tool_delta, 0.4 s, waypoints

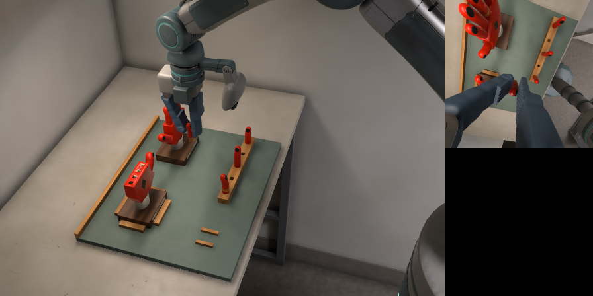R -83 716 870, 3 100 -1, 95 -3 -32, 12. Camera 902, -2 66 75, 100 3 0

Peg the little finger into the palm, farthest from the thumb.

R386425485497500500488
